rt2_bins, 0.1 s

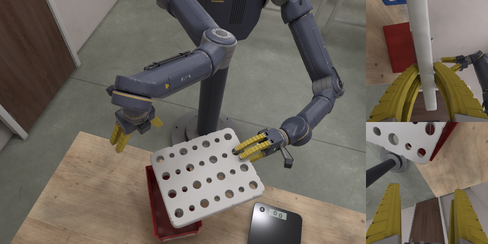R 666 -335 296, -16 -11 -98, 60 -80 0, 110. L 697 -20 189, 39 -92 0, 0 0 100, 24. Camera 1090 -209 992, -55 1 -83, 3 100 0

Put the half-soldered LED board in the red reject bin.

0 127 126 129 128 128 128 1 137 111 126 128 128 124 216
